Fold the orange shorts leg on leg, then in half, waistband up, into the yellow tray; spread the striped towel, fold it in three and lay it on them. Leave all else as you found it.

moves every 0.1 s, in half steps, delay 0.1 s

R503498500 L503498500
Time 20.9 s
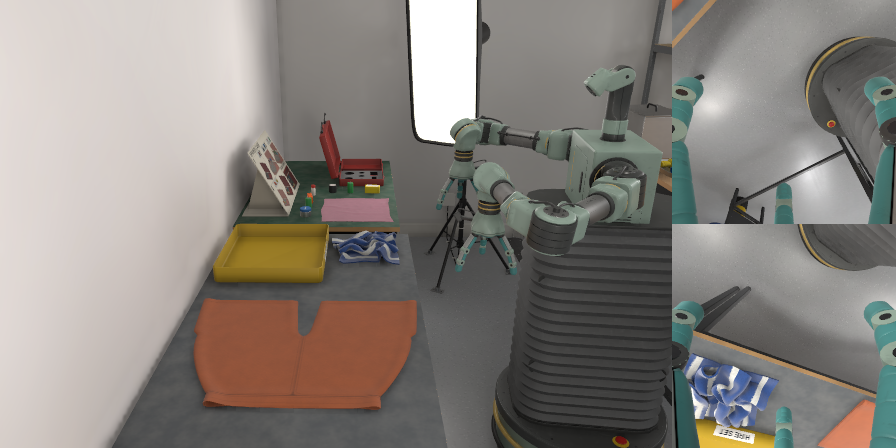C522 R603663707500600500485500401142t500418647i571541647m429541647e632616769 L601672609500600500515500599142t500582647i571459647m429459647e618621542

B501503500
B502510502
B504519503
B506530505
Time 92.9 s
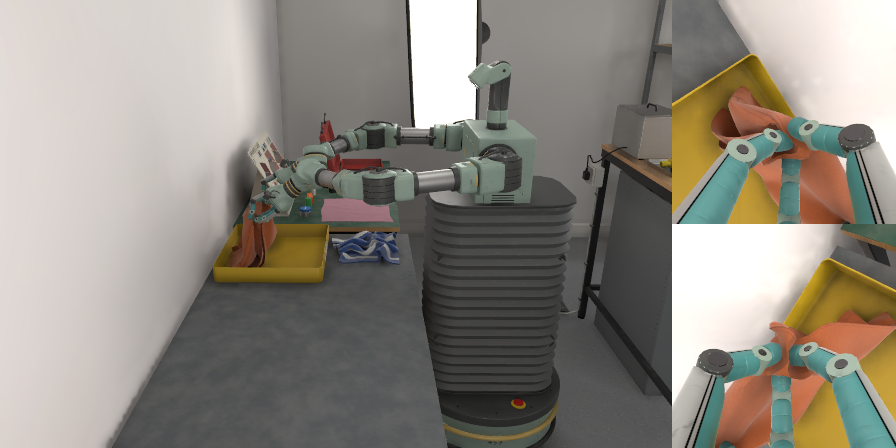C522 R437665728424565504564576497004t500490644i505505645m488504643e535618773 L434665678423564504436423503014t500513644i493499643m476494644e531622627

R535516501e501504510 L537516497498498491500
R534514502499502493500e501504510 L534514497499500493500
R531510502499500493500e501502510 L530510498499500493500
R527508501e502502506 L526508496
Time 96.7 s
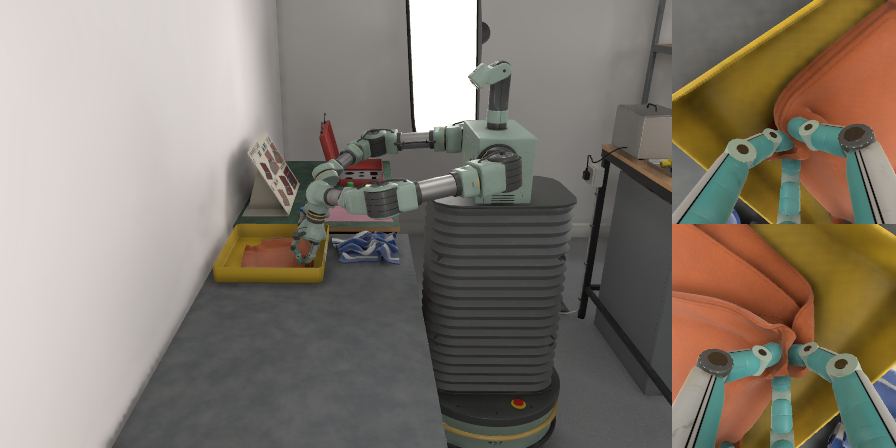C522 R475701727475597501597525496004t500490644i505505645m488504643e536627778 L473701677476597502403475505014t500513644i493499643m476495644e532630623

L503498497
R503500503
hold
Rt500514491i479486482m517493489 Lt500485491i485515483m524505489
Rt500500498i496495494m505501497 Lt500499497i504503496m513499496
Rt500482502i516507501m489510503 Lt500515502i527490503m500491502
Rt500477503i524512502m483513504 Lt500521503i531487504m495489503
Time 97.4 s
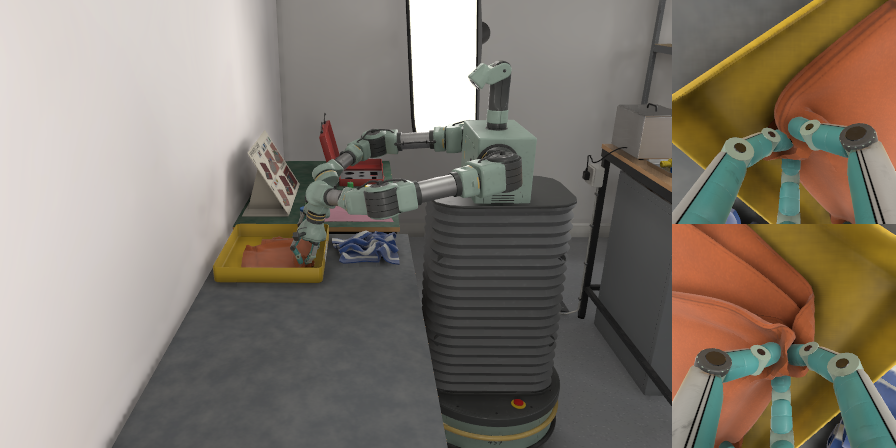C522 R475701727475597501597525496007t500488644i506505644m486505643e536627777 L473701677476597502403476505013t500514644i496498642m477494644e532630624

Rt500478503i525514503m483513504 L503498497t500521503i533485503m492490503
Rt500490501i514508501m488508502 L503498500499500498500t500511501i519490501m492493502
Rt500498500i505502500m492505501 Lt500502500i508496500m497497500
Lm499500500
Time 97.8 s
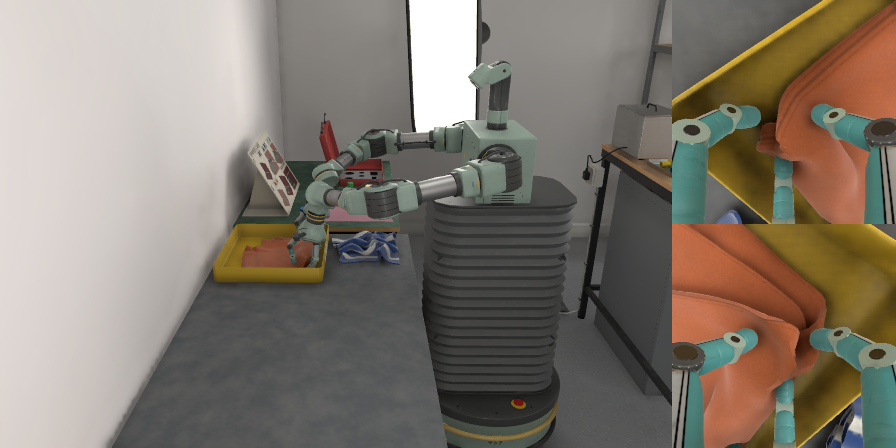C522 R475702728475597501597525496054t500465647i530518647m470518647e536627778 L473702677476597501403476505054t500536647i529483646m470482647e532630623

Ri499499500m497501500 Lm501501500
Ri499500500m499500500 Lt500499500
R501496502m500499500
Rm501498500 L502498499
R503498503m502498500 L503498497
R503498503m503498500
hold
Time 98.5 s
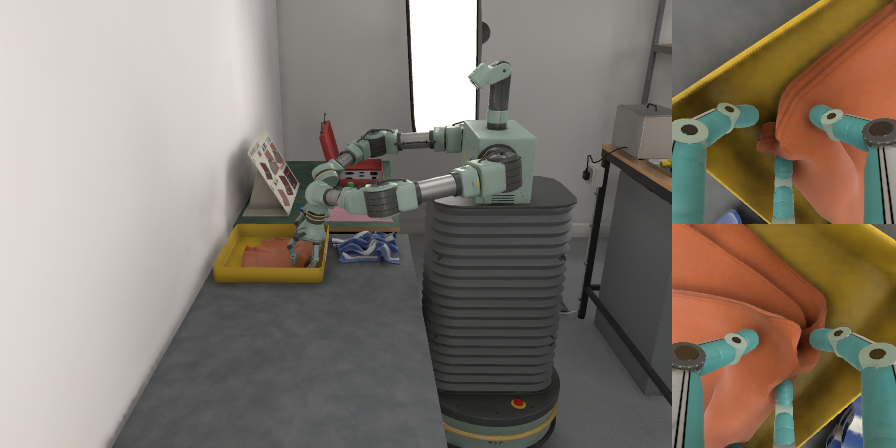C522 R475701728475597501597525496054t500466647i530517647m468519647e536627778 L473702677477597501403477505052t500534647i529483646m471483647e532630624

L502496499
hold
R503496503 L502496499
hold
hold
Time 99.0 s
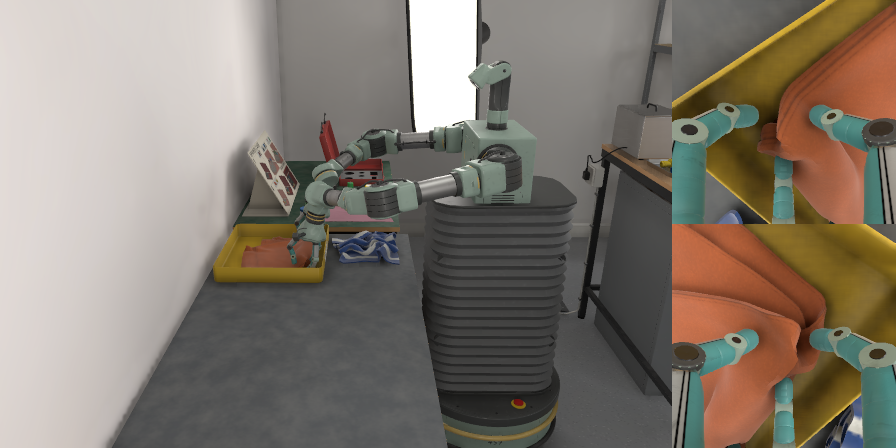C522 R475702728475597501597525496053t500466647i530517647m470517647e536627778 L473701676477597501403477505052t500534647i529483646m471483647e532630624

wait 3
R501498502 L503498500
L504498502
R503498503
hold
hold
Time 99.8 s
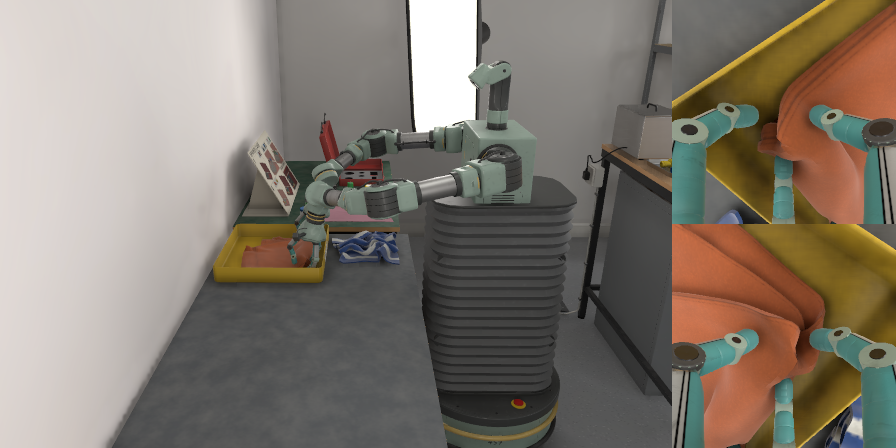C522 R475702729475597501597525496053t500466647i530517647m470517647e537627778 L473702676477597501403477505052t500534647i529483646m471483647e532630623

hold
R507488502500500497500t500501500i499499500m501499500 L507488499502500499500t500499500m501501500
R511480504499500493500t500504499i495497499m506497499 L511480498500500497500t500496499i496502499m505504498
R514470504499500490500t500501500i499500500m501500500 L515468495500500494500t500499500i499501501m501501500
R515466503499500490500i499500500m501500500 L517464496501500492500t500497499i496502499m504503499
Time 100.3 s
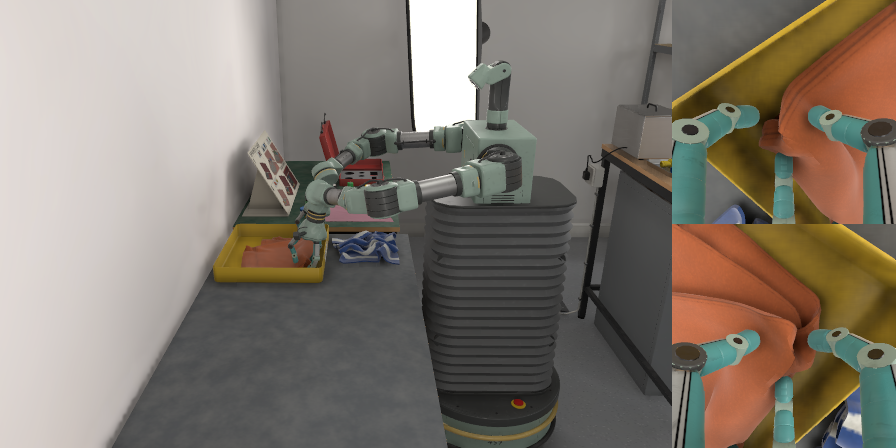C522 R476700729477597501597523495047t500468646i527516646m473516646e537626779 L474700676478597501403477505047t500532646i528484646m473485646e532630623

R515460503499502490500i501501500 L515458495499502490500t500501501i501500501m498499501
R517454501498504489500i501500500 L511454498498504489500t500501500
R514444501498508489500 L509446498498506489500
R513438500500510487500 L507442499498510489500m499499500
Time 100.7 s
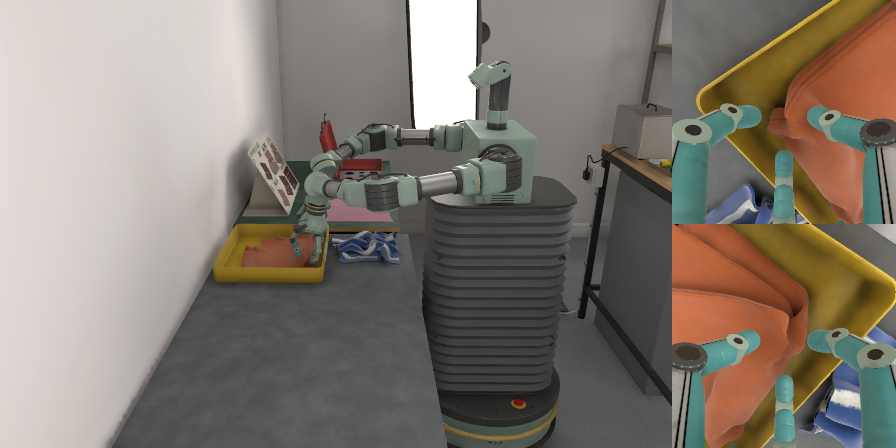C522 R478693729484599501598516494048t500467647i528516646m472516647e536622779 L476693676483599501402483506048t500532647i528484647m472484647e532625622

R513442500500512487500 L506446500498512489500
R519452497498516489500 L507456502498516489500
R530466498496520490500 L510468502496518490500
R543476497498522491500 L513478500498522491500
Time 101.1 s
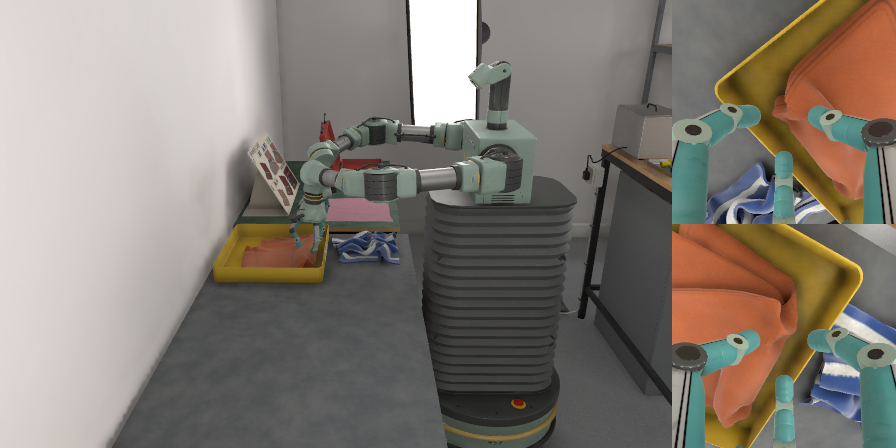C522 R481685729491600501599509486049t500467647i528516646m472516647e536616778 L477685676490599501401490514049t500533646i528484647m472484647e531619624

R559484494498524494500 L517486501498524494500
R574486491499526496500 L520488501499526496500
R589488489499528496500 L522490504499528496500
R597490487499528493500 L526492506499528493500
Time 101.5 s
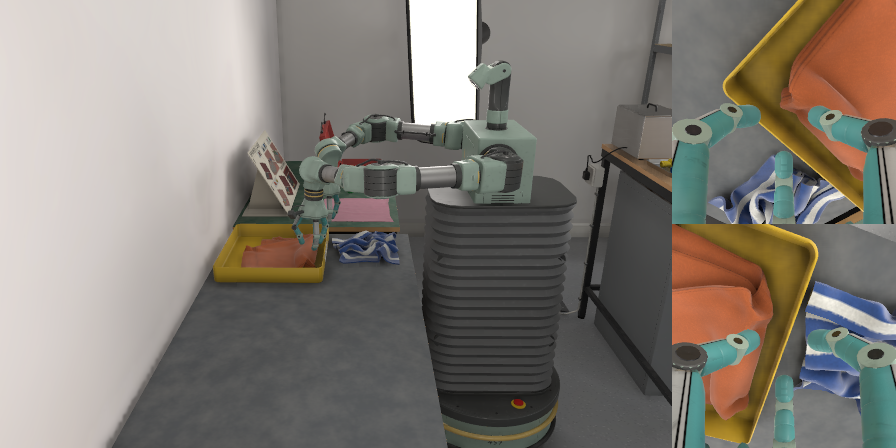C522 R491682728494600501596506472049t500467647i528516646m472516647e537614782 L480683676494600501404494528049t500533646i528484647m472484647e531616624

R602492486499530493500 L528492508498528494500
R603494485499530493500 L529494509498528494500
R599494483498530494500 L529494509499530496500
R595496481498528494500 L529496509500530494500
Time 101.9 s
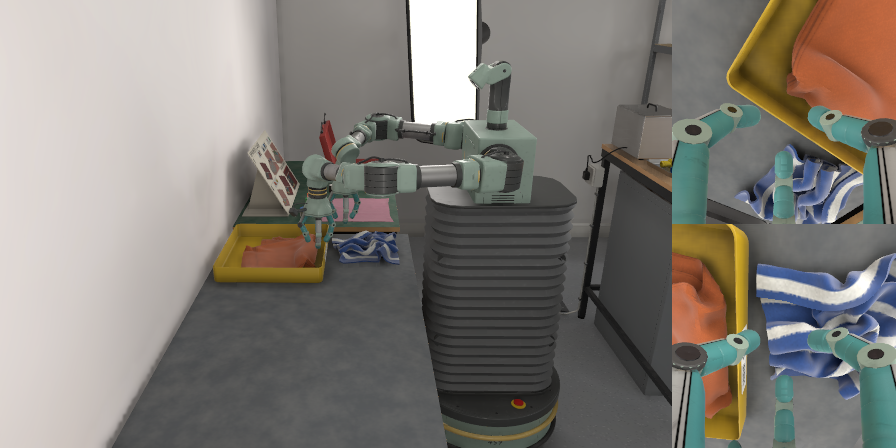C522 R508681726497600501590503456049t500467647i528516646m472516647e539614788 L484682677497600500410498544049t500533646i528484647m472484647e532615624

R585498479498528494500 L530498511499532496500
R577500476499528496500 L530500514500534497500
R569504470500528497500 L533502517499534498500
R565506462500528500500 L533506519500534500500
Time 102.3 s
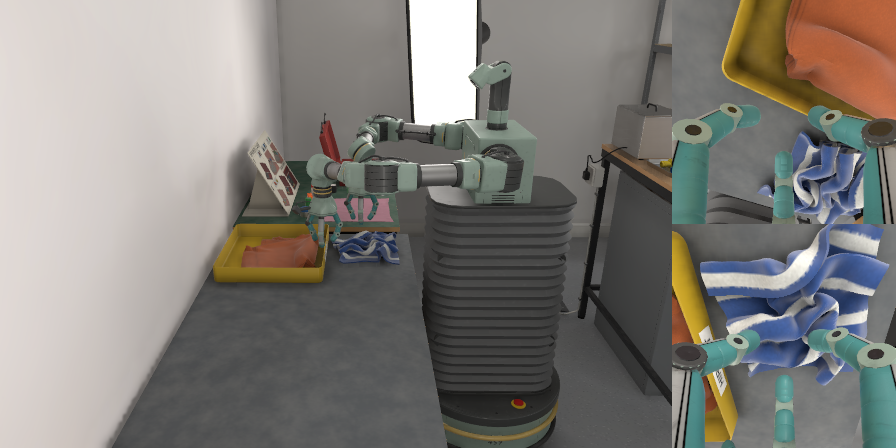C522 R522681722500600500581500441049t500467647i528516646m472516647e540616790 L489682679500600500420500560049t500533646i528484647m472484647e532614624

R561510458500528500500 L532508522500534500500
R557512453500526500500 L532512525500534500500
R553516451500526500500 L532514528500534500500
R551518448500524500500 L530516529500532500500
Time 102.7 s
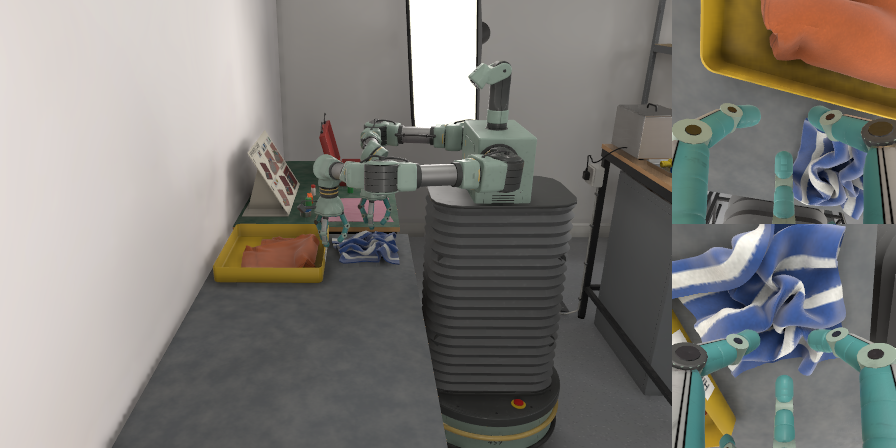C522 R532683715500600500570500429049t500467647i528516646m472516647e538620785 L494684683500600500434500575049t500533646i528484647m472484647e532614624

R548518448499524498500 L530516529500530500500
R544518446499522498500 L530516529500528500500
R538518449500522500500 L530516529500526500500
R535520449500520500500 L528516529500526500500
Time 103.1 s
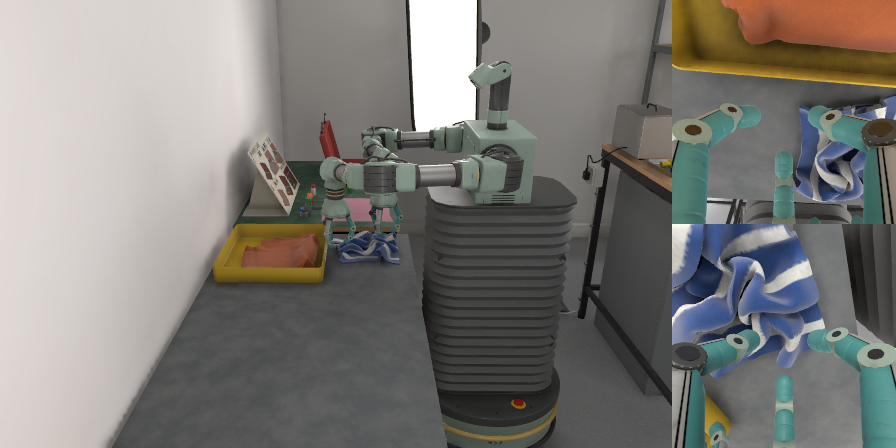C522 R540687706500600500560500420049t500467647i528516646m472516647e536625777 L499687688500600500448500586049t500533646i528484647m472484647e531615626

R532520451500518500500 L526514527500524500500
R529518454500516500500 L525514526500522500500
R524516458500516500500 L524514524500520500500
R522514465500514500500 L521512521500516500500
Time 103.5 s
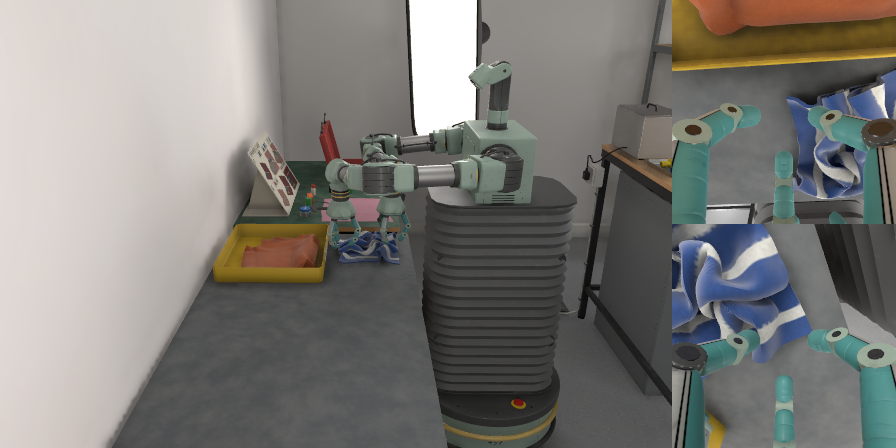C522 R545690698500600500551500414049t500467647i528516646m472516647e535630768 L503690693500600500461500592049t500533646i528484647m472484647e530616629

R514510477 L515508514
L508502509500506500500
hold
R503498500
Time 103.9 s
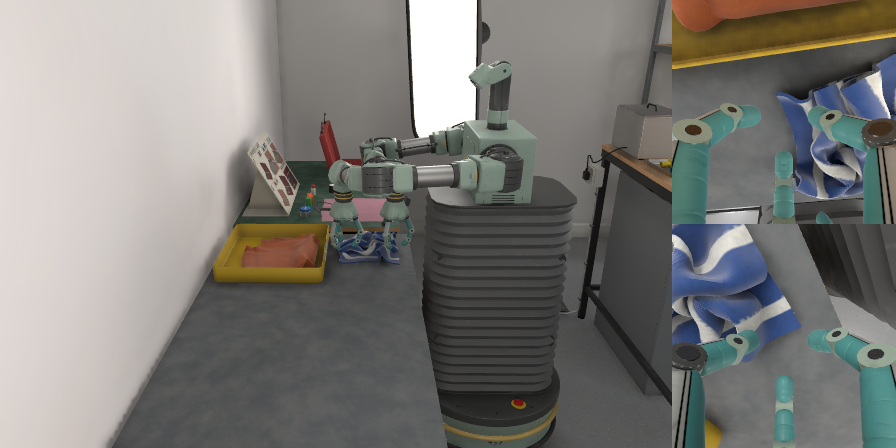C522 R547692694500600500546500411049t500467647i528516646m472516647e534633762 L505692695500600500467500594049t500533646i528484647m472484647e530617631

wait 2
L496494495500504500500
L489490494500510500500
L481488490500516500500
L478488490500518500500
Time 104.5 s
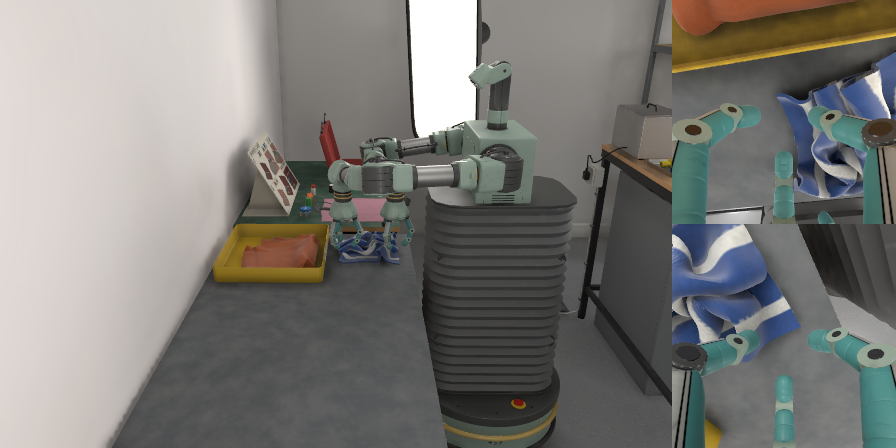C522 R547692694500600500546500411049t500467647i528516646m472516647e534633762 L504691695500600500469500595049t500533646i528484647m472484647e530617631

L478488490500520500500
L475486490501522502500
L472486489501524502500
L468486488500526500500
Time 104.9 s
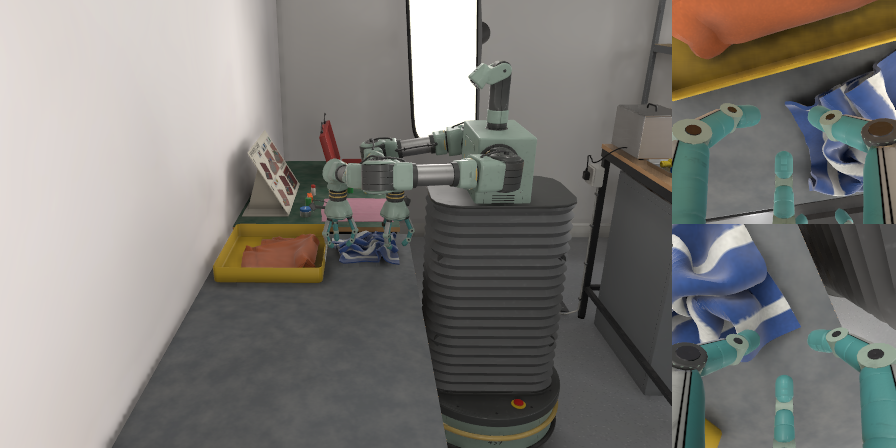C522 R547692694500600500546500411049t500467647i528516646m472516647e534633762 L500690693500600500480500598049t500533646i528484647m472484647e530615631

L467488486500526500500
L464488486500528500500
L464490486500530500500
L460490487500532500500
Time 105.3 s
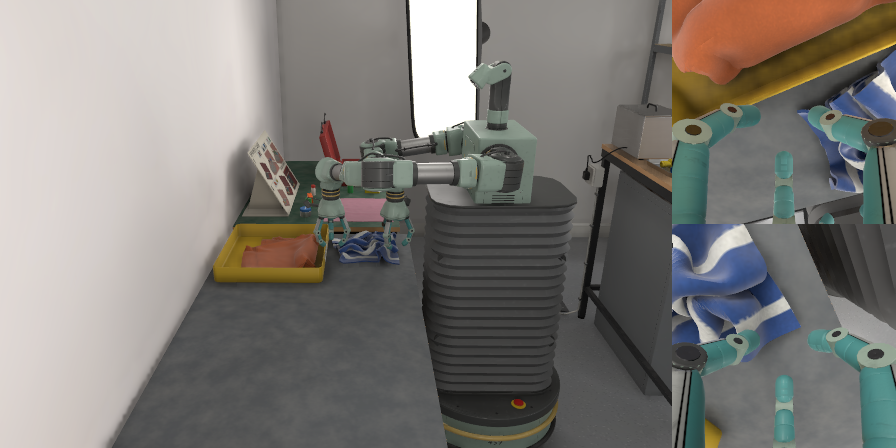C522 R547692694500600500546500411049t500467647i528516646m472516647e534633762 L494688691500600501496499600049t500533646i528484647m472484647e530614632

L459492486500532500500
L456494485500532500500
L453496485500532503500
L449498486500530503500
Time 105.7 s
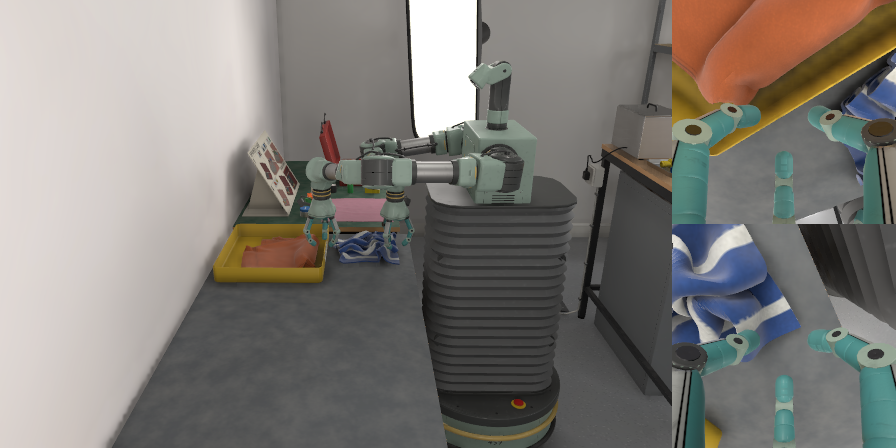C522 R547692694500600500546500411049t500467647i528516646m472516647e534633762 L487687688501600501515499599049t500533646i528484647m472484647e530613634

L440500486500530503500
L434502485500528500500
L433506487500528500500
L436508487500528500500
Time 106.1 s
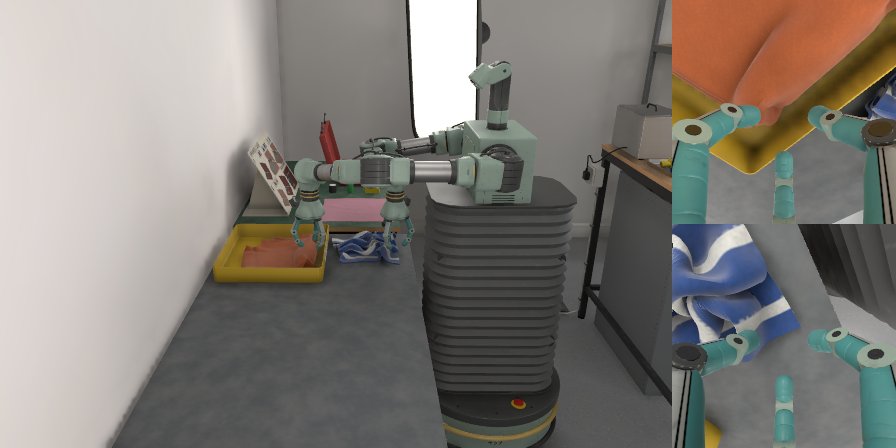C522 R547692694500600500546500411049t500467647i528516646m472516647e534633762 L476687686500600501532499595049t500533646i528484647m472484647e529614640

L446510489498530501500
L457512490498528501500
L476518494500524503500
L492524497500516503500
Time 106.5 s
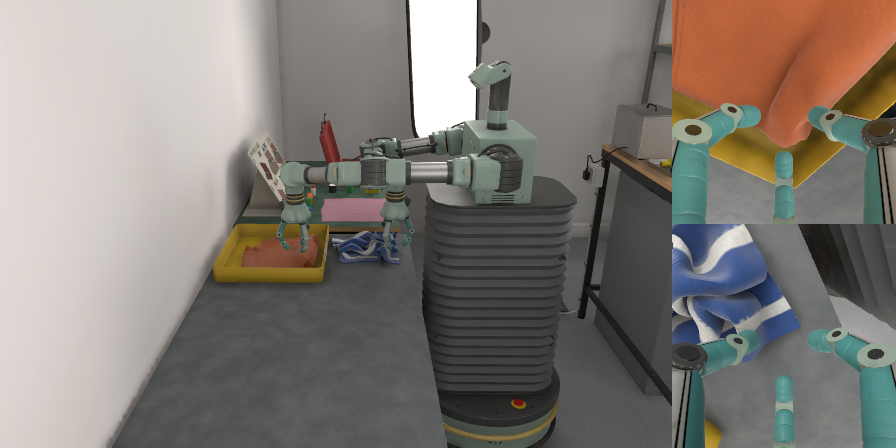C522 R547692694500600500546500411049t500467647i528516646m472516647e534633762 L466690684501600500547499588049t500533646i528484647m472484647e529620654

L506536498
L514544498
L526544496
L536536496
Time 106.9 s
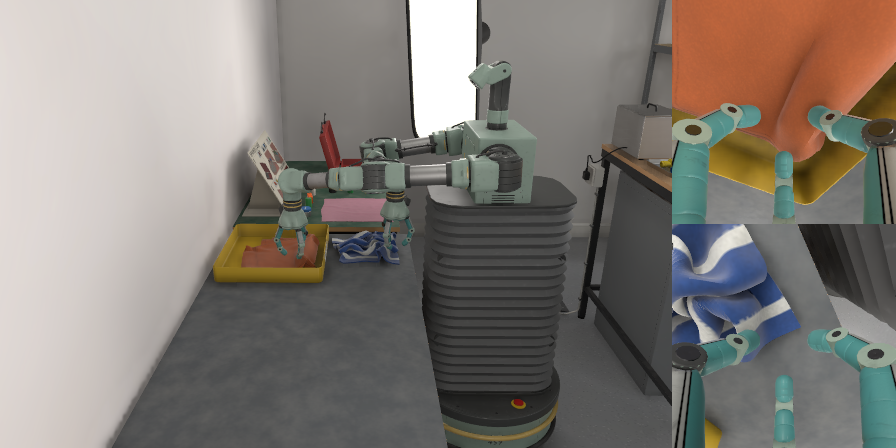C522 R547692694500600500546500411049t500467647i528516646m472516647e534633762 L464696684500600500553500585049t500533646i528484647m472484647e530625658

L546528495500500500500
L548520498
L538510499
L526502499
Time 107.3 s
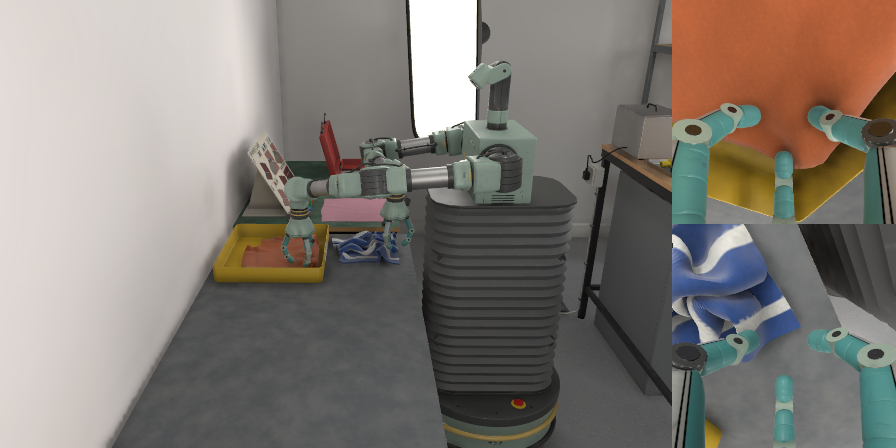C522 R547692694500600500546500411049t500467647i528516646m472516647e534633762 L470702683500600500553500585049t500533646i528484647m472483647e529625647

L513490500
L507480499m499501500
L503470500
L503464500
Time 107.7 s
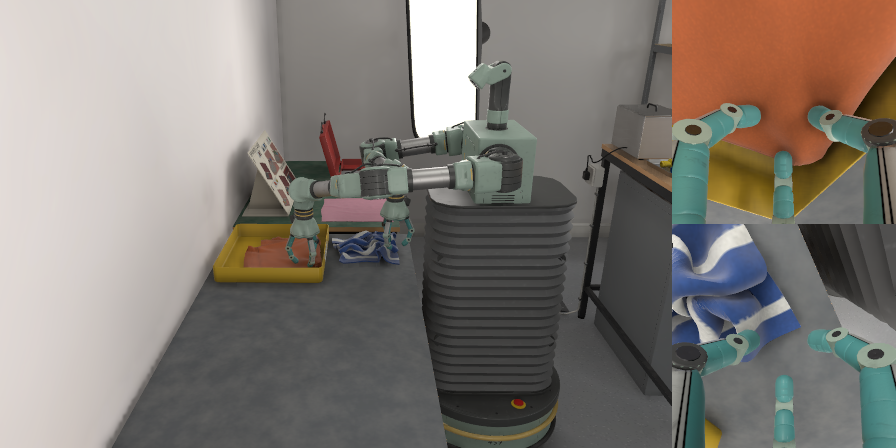C522 R547692694500600500546500411049t500467647i528516646m472516647e534633762 L473701683500600500553500585049t500533646i528484647m472483647e529623643

L503458500
L503454500
L503452500
L501456502
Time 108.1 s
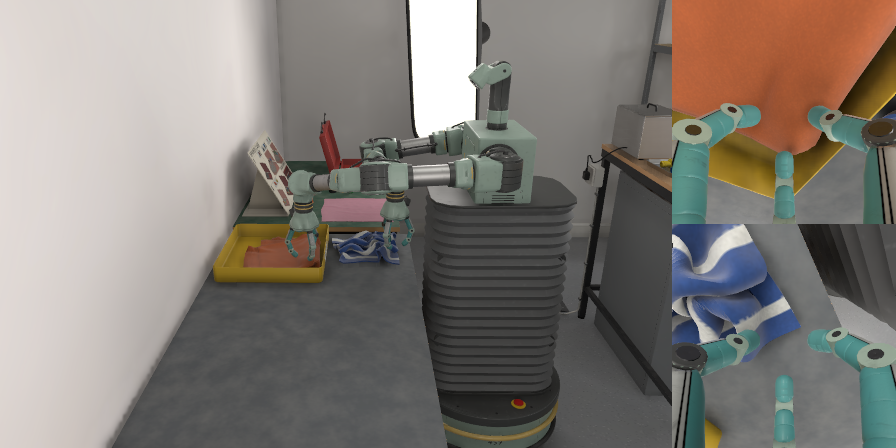C522 R547692694500600500546500411049t500467647i528516646m472516647e534633762 L473695683500600500553500585049t500533646i528484647m472484647e529619642

L501468502
hold
L503492500
hold
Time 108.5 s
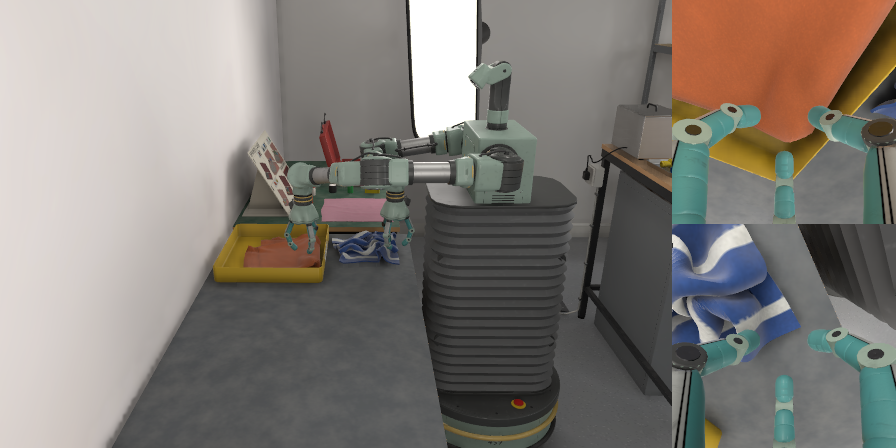C522 R547692694500600500546500411049t500467647i528516646m472516647e534633762 L473690683500600500553500585049t500533646i528484647m472484647e529616642

hold
hold
R494494511500496500500
R484490522500492500500
R476486534500488500500
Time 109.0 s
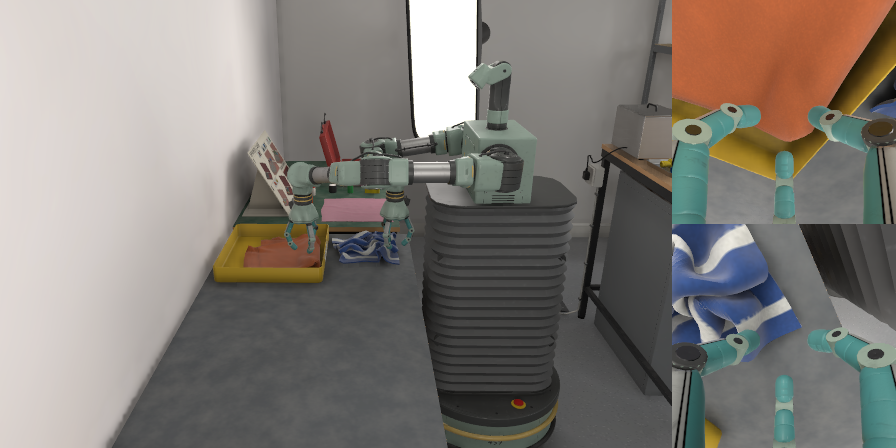C522 R546692695500600500547500412049t500467647i528516646m472516647e534633763 L473689683500600500553500585049t500533646i528484647m472484647e529616642

R472484538500486500500
R469484540498484501500
R467484542498482501500
R464484544500482500500
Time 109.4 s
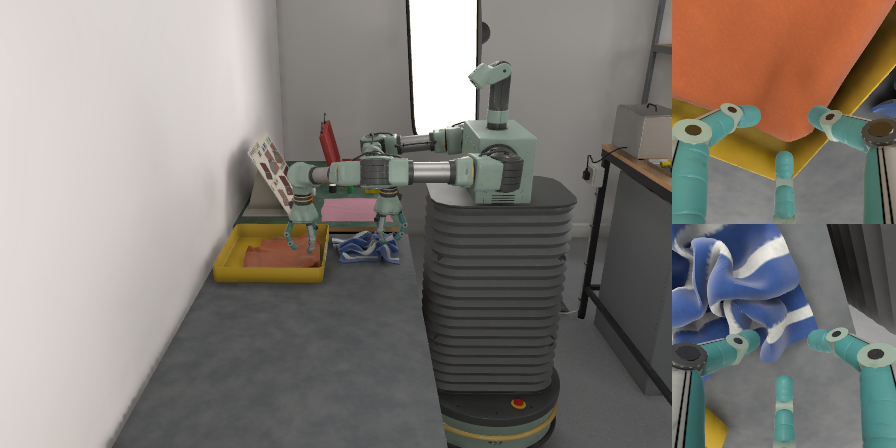C522 R541690701500600500554500416049t500467647i528516646m472516647e535629769 L473689683500600500553500585049t500533646i528484647m472484647e529616642

R460484545500480500500
R457484545500480500500
R454486545500478500500
R451484545501478502500
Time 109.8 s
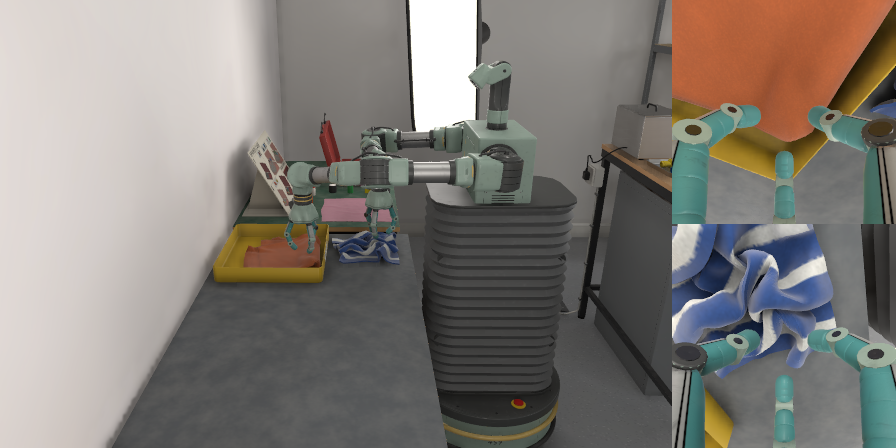C522 R534687708501600499564499423049t500467647i528516646m472516647e536625777 L473689683500600500553500585049t500533646i528484647m472484647e529616642

R446486544501476502500
R444486543501476502500
R442488540500474500500
R439490537500474500500
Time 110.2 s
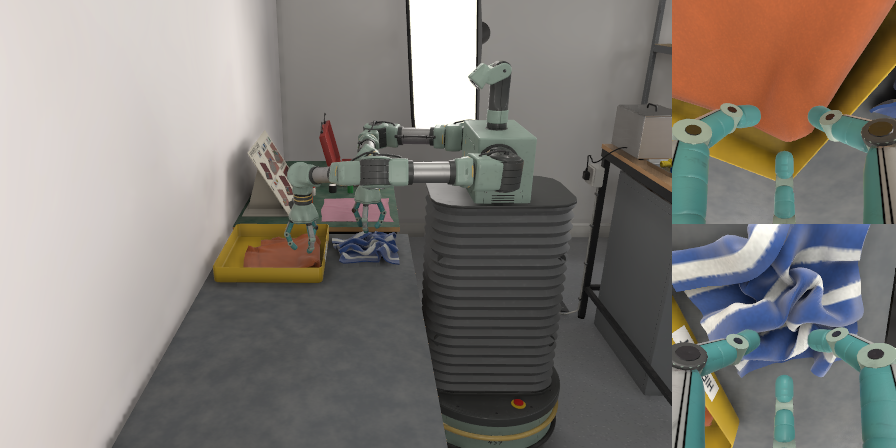C522 R525685716500600500574500433049t500467647i528516646m472516647e538621784 L473689683500600500553500585049t500533646i528484647m472484647e529616642

R435492532500474500500
R431494528498472501500
R427496523500470500500
R425498520501468502500
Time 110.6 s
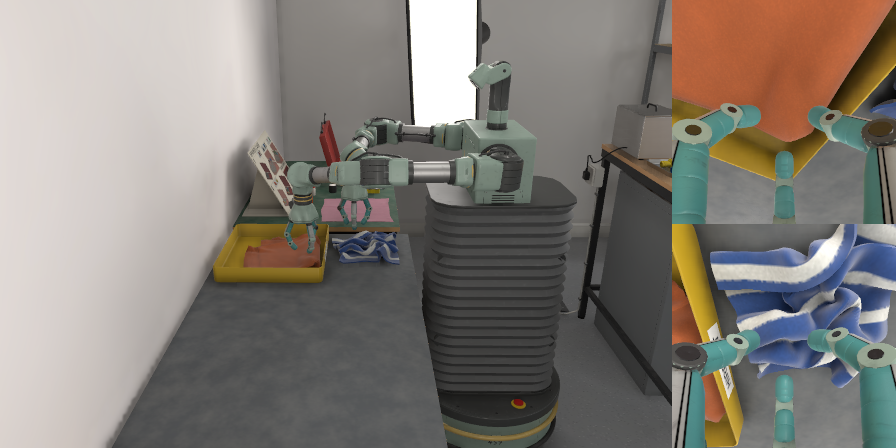C522 R513685721501600499584499446049t500467647i528516646m472516647e539618786 L473689683500600500553500585049t500533646i528484647m472484647e529616642

R419498517501468502500
R417500517500468503500
R414502516498468501500
R412504515498466501500
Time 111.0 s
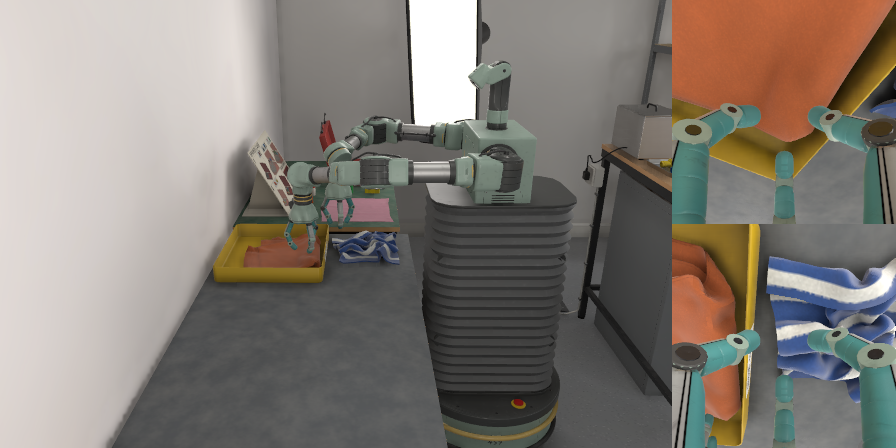C522 R499685724500600500593499463049t500467647i528516646m472516647e538616783 L473689683500600500553500585049t500533646i528484647m472484647e529616642

R414504514500466500500
R417504511501466502500
R420506508501468502500
R420510506500474503500
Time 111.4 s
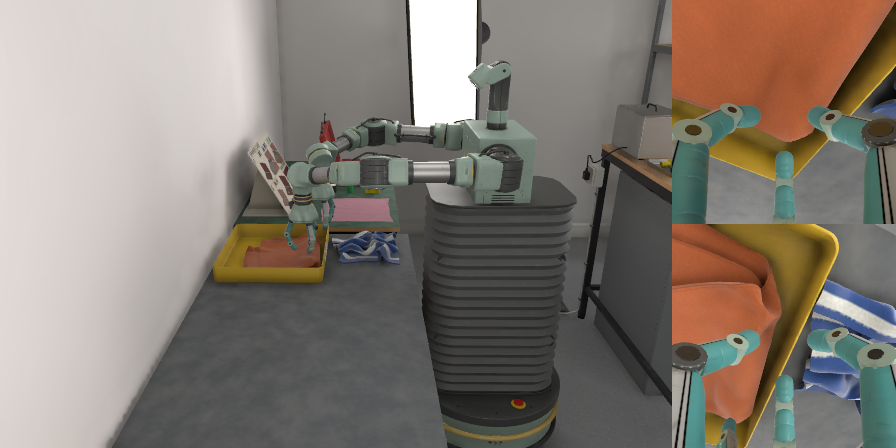C522 R484686727501600500598499482049t500467647i528516646m472516647e535616775 L473689683500600500553500585049t500533646i528484647m472484647e529616642

R423514503500480503500
R433518502500486503500
R445522500 L504498499
R460526500501494502500
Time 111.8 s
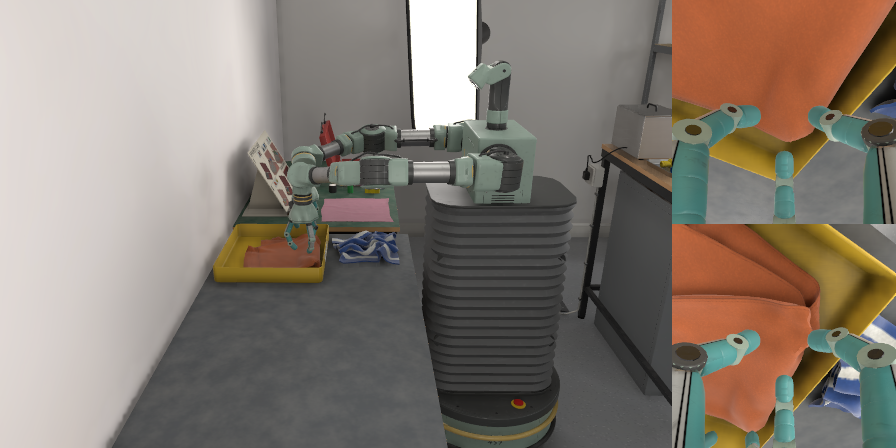C522 R471689727501600500600499493049t500467647i528516646m472516647e533619761 L473689683500600500553500585049t500533646i528484647m472484647e529616642

R482536500
R503542500
R523546502
R535542501
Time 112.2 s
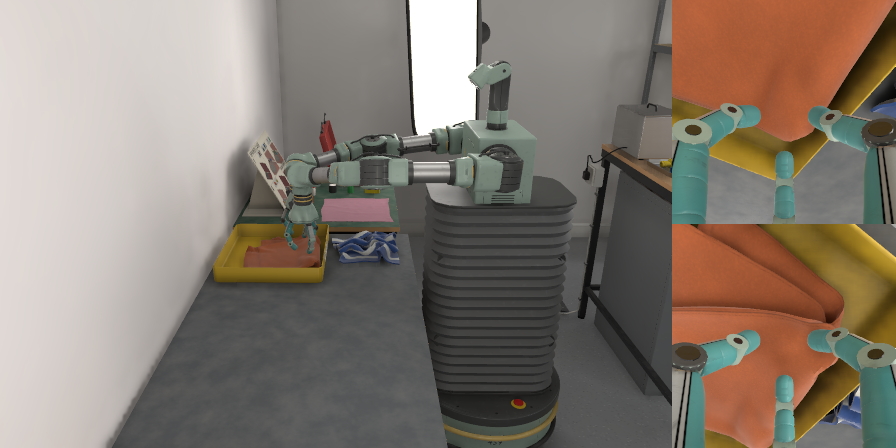C522 R467696727501600500600499495049t500467647i528516646m472516647e534625747 L473690683500600500553500585049t500533646i528484647m472484647e529616642

R548536501
R550524499
R540510497
R523494499
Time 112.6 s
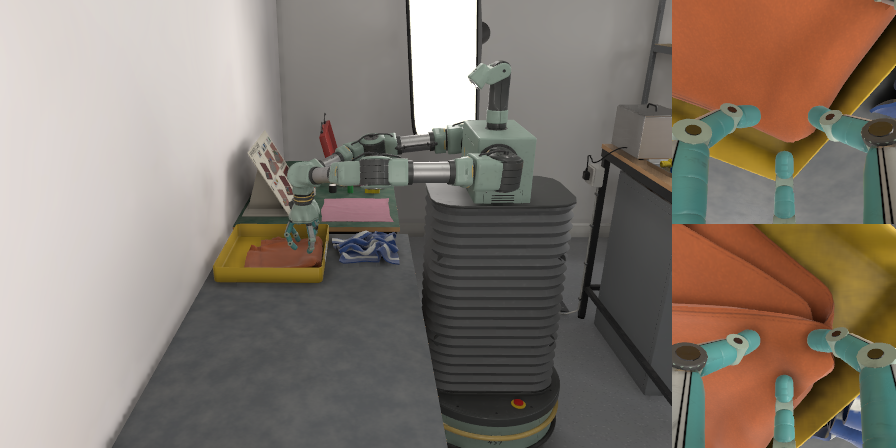C522 R473702727500600500600500495049t500467647i528516646m472516647e534627760 L473689683500600500553500585049t500533646i528484647m472484647e529616642

R511478501
R506464500
R504454502
R503446500
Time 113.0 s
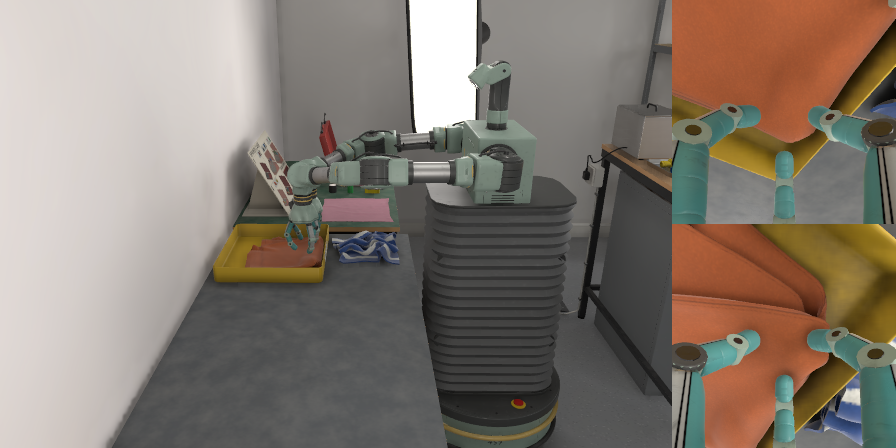C522 R475699727500600500600500495049t500467647i528516646m472516647e534625764 L473690683500600500553500585049t500533646i528484647m472484647e529616642

R503442500
R503446500
R503464500
hold
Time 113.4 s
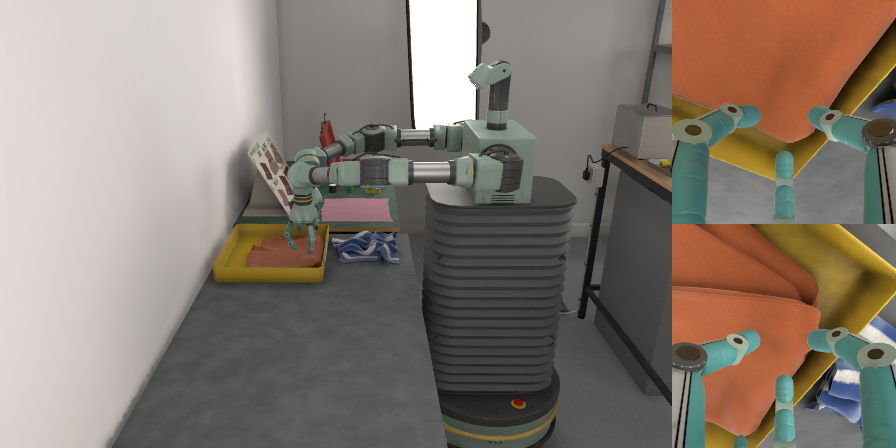C522 R475690727500600500600500495049t500467647i528516646m472516647e534619765 L473689683500600500553500585049t500533646i528484647m472484647e529616642

hold
hold
R518494500500504500500 L506496498500496500500
R536492498500510500500 L509494495500492500500
R551490498498514501500 L512492492500488500500
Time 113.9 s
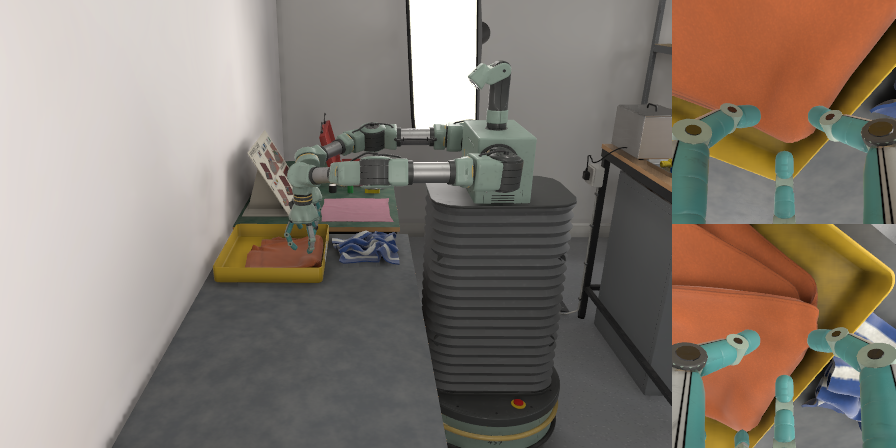C522 R475689727500600500600500495049t500467647i528516646m472516647e534618765 L473690683500600500553500585049t500533646i528484647m472484647e529616642

R558490500498516501500 L515490493500488500500
R564490498500518500500 L515490493500486500500
R568490496500520500500 L518492493500484500500
R571490494500522500500 L519492494500482500500
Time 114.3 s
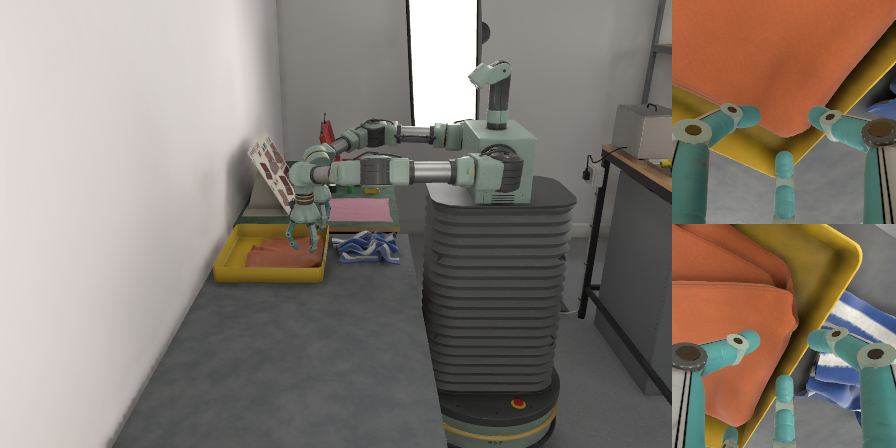C522 R484688726499600500599500486049t500467647i528516646m472516647e535616774 L475688682500600500547500588049t500533646i528484647m472484647e529614639

R575490496500524500500 L522492494500480500500
R578490493500526497500 L524492495500478500500
R581492493500528497500 L526492496500478500500
R583494492499528498500 L527494495500476500500
